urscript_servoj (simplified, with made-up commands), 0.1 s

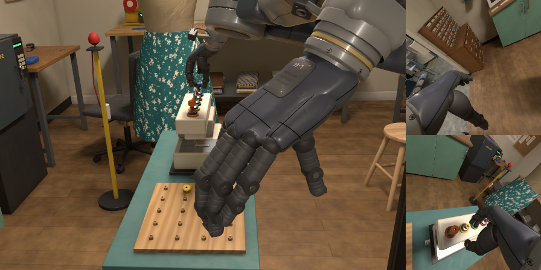R joints 87 99 -100 104 63 -65 76, 438 -477 301, -1 6 -100, 64 -76 -5, 39, tips 15 20 124, 24 73 125, 7 73 125, -10 40 66, -21 39 60. L joints -3 106 72 106 -73 -100 -83, 379 469 451, 0 0 -100, -96 -29 0, 96, tips 15 12 123, 21 -106 124, 4 -106 125, -13 -107 122, -28 -104 102. Torso joints 667. Base. Camera 437 805 661, 0 -92 -39, -100 2 -4
right: servoj([1.5268, 1.7193, -1.7367, 1.8081, 1.1018, -1.1367, 1.3242])
right: rq_move(152)
right: set_thumb([0.015, 0.020, 0.124])
right: set_index([0.024, 0.073, 0.125])
right: set_middle([0.007, 0.073, 0.125])
right: set_ring([-0.010, 0.040, 0.066])
right: set_little([-0.021, 0.039, 0.060])
left: servoj([-0.0548, 1.8517, 1.2652, 1.8459, -1.2742, -1.7371, -1.4479])
left: rq_move(0)
left: set_thumb([0.015, 0.012, 0.123])
left: set_index([0.021, -0.106, 0.124])
left: set_middle([0.004, -0.106, 0.125])
left: set_ring([-0.013, -0.107, 0.122])
left: set_little([-0.028, -0.104, 0.102])
set_torso([0.667])
set_base([0.000, 0.000, 0.0000])

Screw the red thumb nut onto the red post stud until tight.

right: servoj([1.5143, 1.7019, -1.7340, 1.9048, 1.1031, -1.1052, 1.2827])
right: rq_move(151)
right: set_index([0.024, 0.074, 0.125])
left: servoj([-0.0549, 1.8512, 1.2661, 1.8462, -1.2734, -1.7366, -1.4481])
set_base([0.000, 0.000, -0.0005])
